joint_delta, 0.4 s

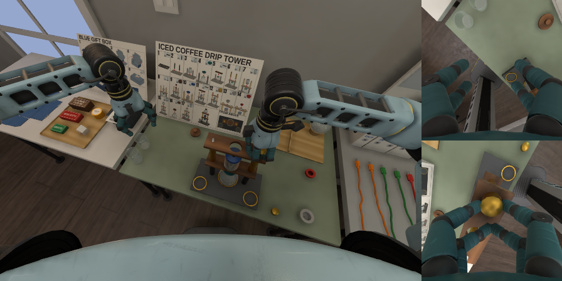R joints 75 48 -78 129 -97 97 73, 356 -131 1064, 0 0 -100, -99 -11 0, 22, tips 18 -19 130, 19 19 131, -19 4 125, -19 -5 126. L joints 89 57 -94 107 -92 86 -10, 464 239 1052, 0 0 -100, 50 -87 0, 62, tips 19 39 131, 19 -39 131, -19 -39 131, -19 39 131. Torso joints 811. Base. Head 0 58. Camera 124 0 1497, 53 0 -85, 0 -100 0

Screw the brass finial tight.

R510497497491503502666485t500532482i500455468m500472478r500529478 L500501500501500500500501t500500500i500500500m500500500r500500500 B500500500 E499499
